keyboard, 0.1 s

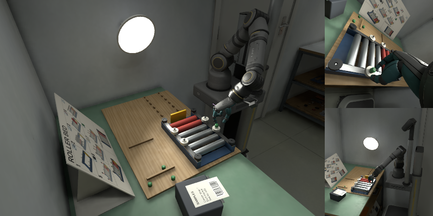R 234 544 699, 0 100 0, -100 0 3, 12, tips 13 22 104, 13 56 106, 6 37 58. Base. Camera 647, -2 55 83, 100 4 0

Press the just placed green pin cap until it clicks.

> x1
